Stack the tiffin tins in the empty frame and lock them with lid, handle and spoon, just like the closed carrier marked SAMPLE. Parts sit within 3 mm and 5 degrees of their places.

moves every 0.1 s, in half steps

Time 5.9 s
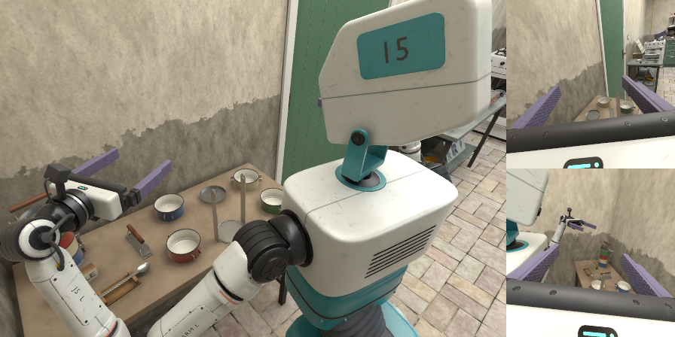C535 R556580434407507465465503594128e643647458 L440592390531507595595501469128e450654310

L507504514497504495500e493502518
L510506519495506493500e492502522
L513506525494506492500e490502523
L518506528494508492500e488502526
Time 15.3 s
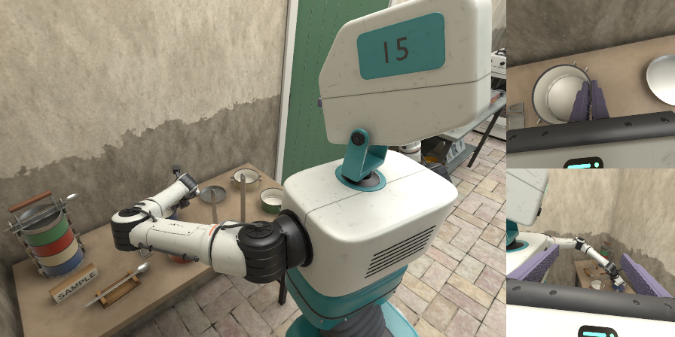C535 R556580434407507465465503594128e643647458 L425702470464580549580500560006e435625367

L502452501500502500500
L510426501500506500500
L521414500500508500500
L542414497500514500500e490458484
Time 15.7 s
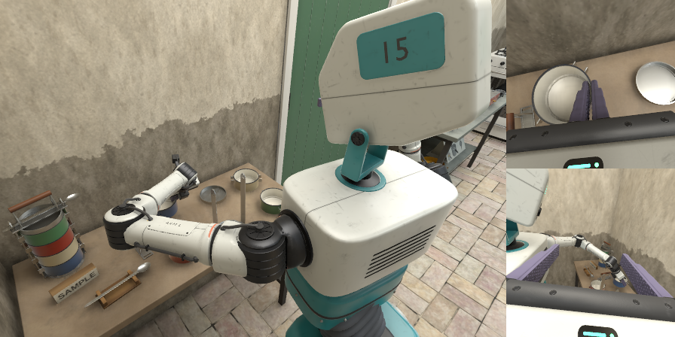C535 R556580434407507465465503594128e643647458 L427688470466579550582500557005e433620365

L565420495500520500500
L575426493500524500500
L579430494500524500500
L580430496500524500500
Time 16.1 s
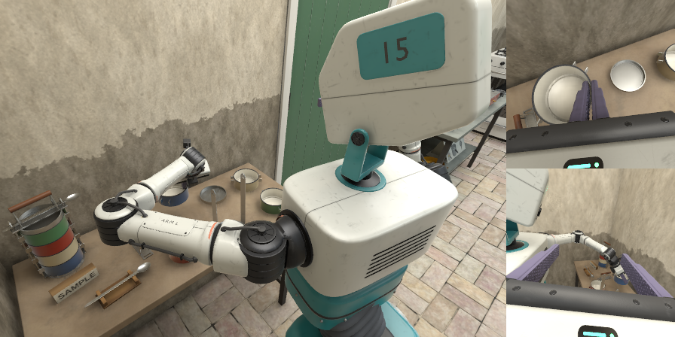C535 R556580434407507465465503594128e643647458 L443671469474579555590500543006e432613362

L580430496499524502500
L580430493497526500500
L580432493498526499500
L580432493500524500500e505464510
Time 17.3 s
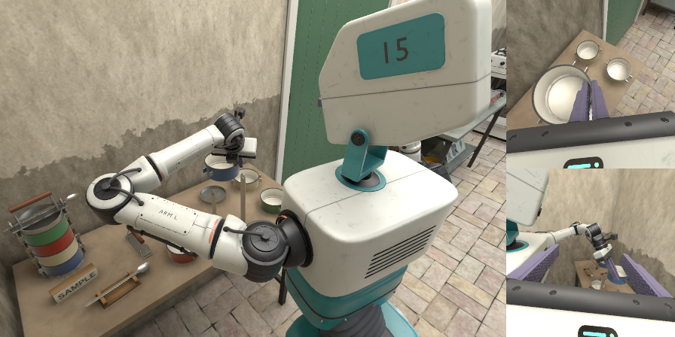C535 R556580434407507465465503594128e643647458 L493637451508579560599500487006e433599361

L527508457500514500500e494498474
L512506476e497496485
hold
hold
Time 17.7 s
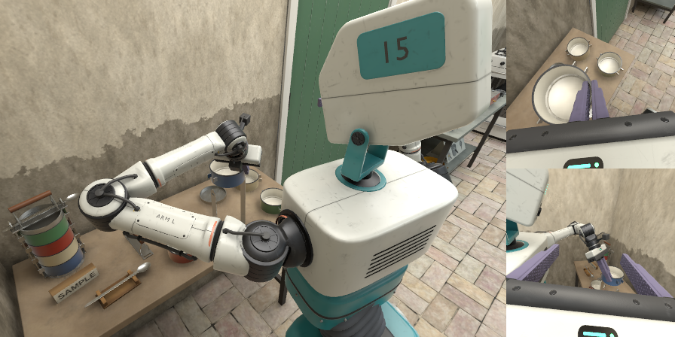C535 R556580434407507465465503594128e643647458 L497638445511579560598500481005e432599358

hold
L502518501
L503540500
L501560498
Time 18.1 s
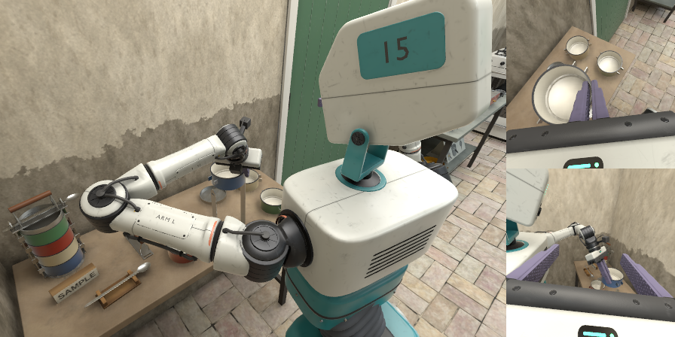C535 R556580434407507465465503594128e643647458 L497642445511579560598500481005e432601358

L500572500
L500580500
L500580500
L500580500e497536500
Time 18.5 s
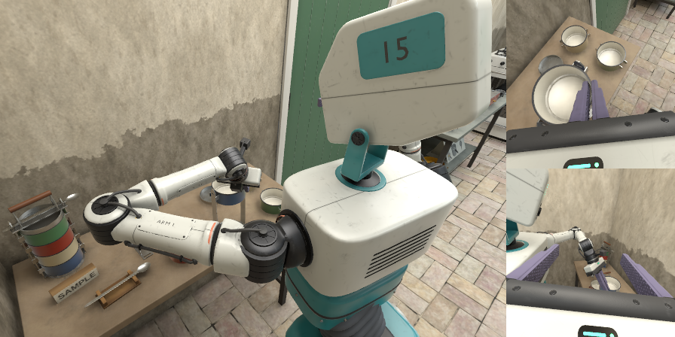C535 R556580434407507465465503594128e643647458 L498659445512579560598500481005e431609358

Re500502500 L498582499e500532500
L498582499
L498580499
L500580500
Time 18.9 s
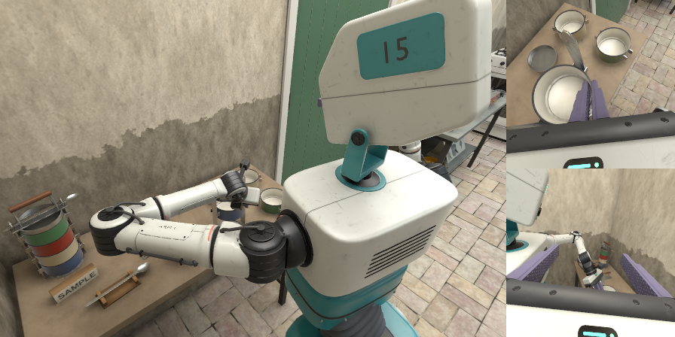C535 R556580434407507465465503594128e643647458 L497677445512579560598500481005e431617358

L500580500
L500578500e508534507
L500570500
L500554500
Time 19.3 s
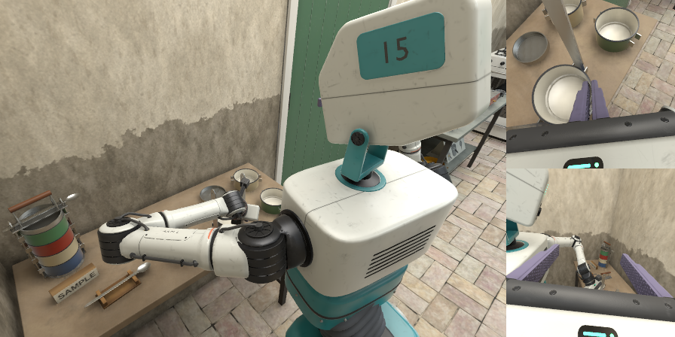C535 R556580434407507465465503594128e643647458 L497694445512579560598500481005e433626358

L498538499
L498526499
L501518498
L500510500
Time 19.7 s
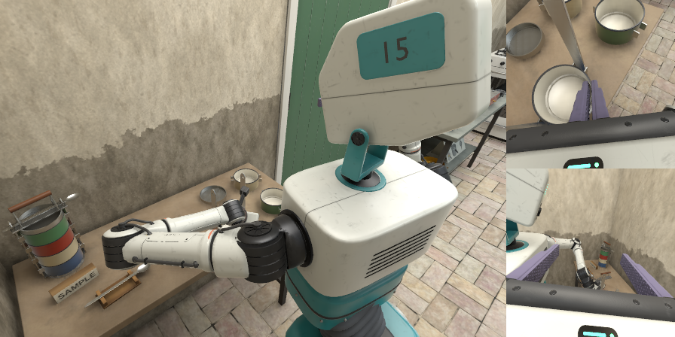C535 R556580434407507465465503594128e643647458 L497701445511579560598500481005e433629358

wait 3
L500504497
hold
hold
L500502497498498499500
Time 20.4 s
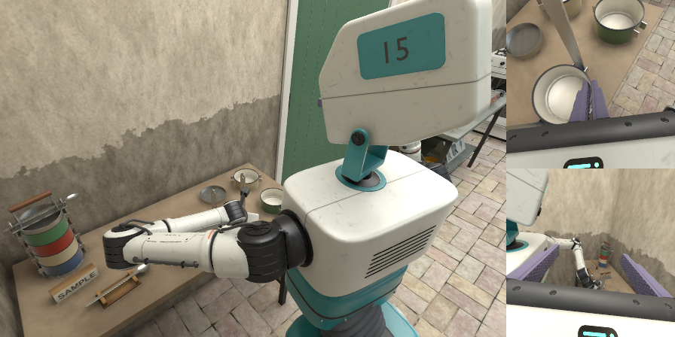C535 R556580434407507465465503594128e643647458 L497701445511579560598501481005e433630358

hold
L500500500
hold
L500500500
hold
L500500500500500500516
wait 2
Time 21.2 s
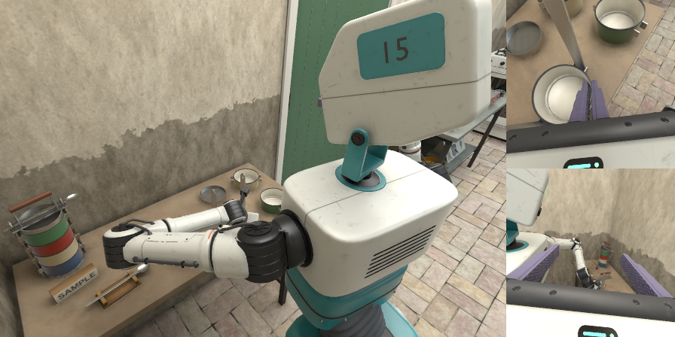C535 R556580434407507465465503594128e643647458 L497701445511580559598500481005e433629358

hold
hold
hold
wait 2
R488520514501504496496 L498484487
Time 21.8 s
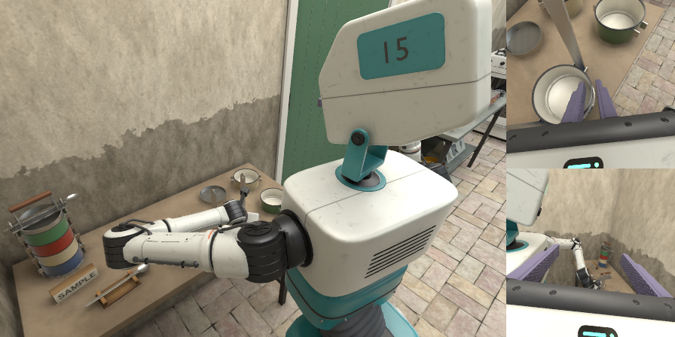C535 R556580434407507465465503594128e643647458 L497701445511580559598500482021e433630358

R474542527502508494488 L495462472
R463562540504512490500 L490438462500498500500
R454574550505516485479 L486422464501494498500e486456459
R450584555506518484500 L483410486503490500500e490452478
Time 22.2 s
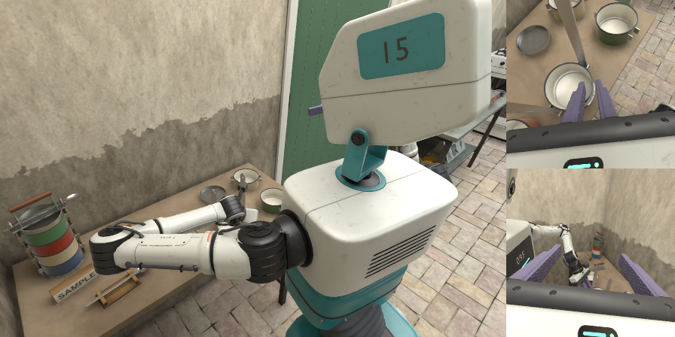C535 R550590441405513471471503596120e644651455 L496691439511580560598500483021e431623351

R449588556504520483488 L482404511502488501500e495456503
R449588559506522481500 L481404528500486500500e499454520
R451588560506520481492 L479406537501484498500
R451586560503520481500 L470408540503482500500
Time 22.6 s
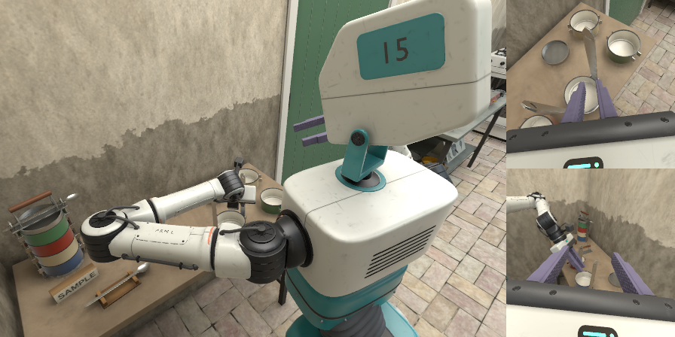C535 R539609453405526486486502599089e645654453 L492670441505579562600500492021e430613353

R449586559500522482491 L458416540504480501500
R449586559502522483500 L438432539504478501500
R452586559502520483491 L417454532504476501500
R452588559500520482500e462514504 L404484523504476501500
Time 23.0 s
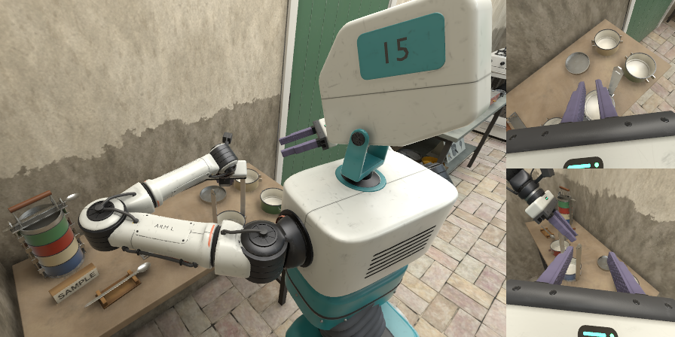C535 R527631467408540501502502600071e641655454 L478653450493577564599500510021e430608353

R450586558500522482491 L398510515504480501500
R450586558500522482500 L397530506503482500500
R452586559499520480490 L399538500503482500500e496514452
R452586559497520482500 L402540500504482501500e498508459
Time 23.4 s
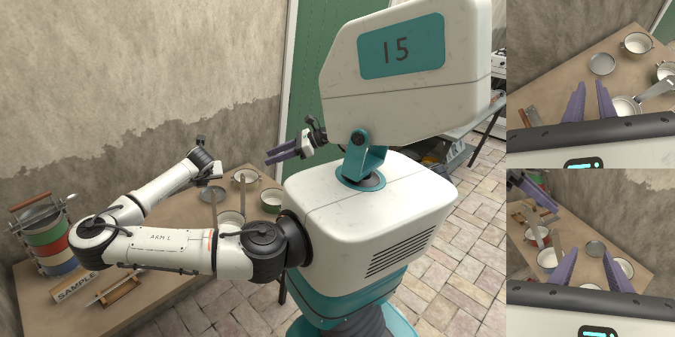C535 R516650480416553514517501599052e631658455 L456658452484575564597499525021e429611344

R452586559497522482492 L402542500503484503500
R453586557497522482500 L402542500503484503500
R453584557496522483491 L402540500503484503500
R453584557496522483500 L406540498502484501500
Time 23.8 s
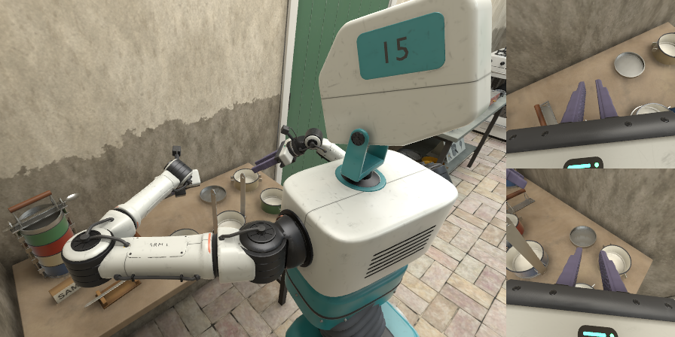C535 R505668492427564524532501595035e618660455 L435667452476574563593500536021e429613338

R453584557496520483493 L412536498502486501500
R456580551496518486500 L432528499502488501500
R461574543496516489500 L453520499502492501500
R468560531497510495500 L477510499502496501500
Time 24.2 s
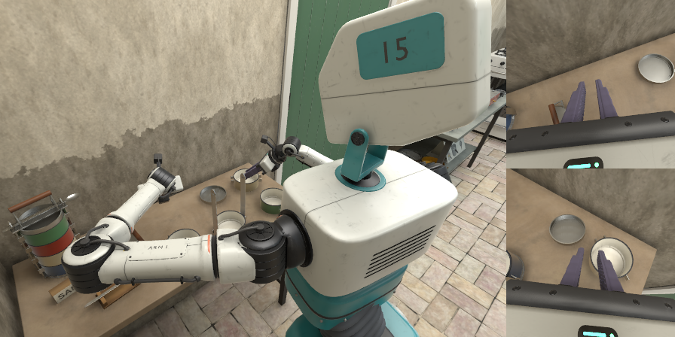C535 R496686503438572530543500590028e604660455 L419673452470573561590500544021e430615337

R477544520498506499500 L493502499
R489522509
R496506502
R500500500500500500500
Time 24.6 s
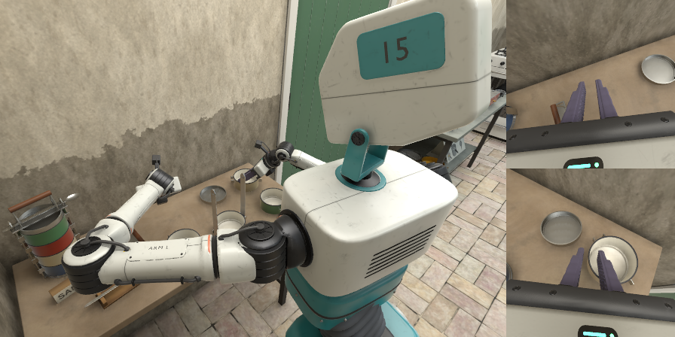C535 R493692505439573531546500589028e601660454 L418674452469573561589500545021e430616336

R500500500
R499502502
R492512503
R488524505500498500500
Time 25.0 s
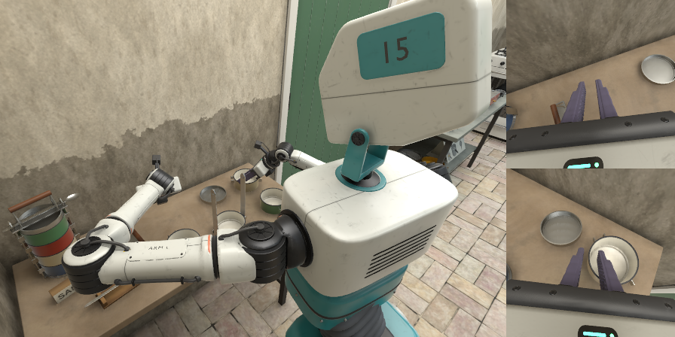C535 R492694505439573531545500589028e600660454 L419674452469573561589500545021e430616336

R483532507
R485534508
R488528505
R492520503
